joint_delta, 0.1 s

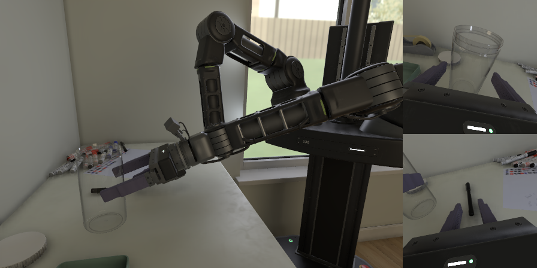R joints 21 50 -7 122 23 -70 167, 534 -464 26, 65 -63 -42, -70 -72 1, 40. L joints -17 98 43 51 14 -19 100, 668 -383 100, 65 -68 -35, -72 -69 0, 110. Torso joints 541. Camera 970 66 340, -80 -55 -24, -57 82 1

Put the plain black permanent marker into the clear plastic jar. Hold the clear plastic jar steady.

R504508499488496503501500 L448551491367523557492500
